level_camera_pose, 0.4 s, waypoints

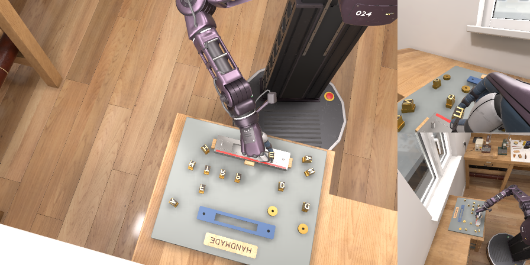R 193 982 296, 57 79 -20, -14 -14 -98, 7, tips 13 24 105, 13 50 106, 6 38 53, -8 35 48, -18 34 43. Base. Camera 1071, 0 94 35, 100 0 0
R548746324557579480486486402007t500500500i500500500m500500500r500500500l500500500 B500500500

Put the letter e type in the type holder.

R548746328555579473475484404000t501513496i502489496m500499501
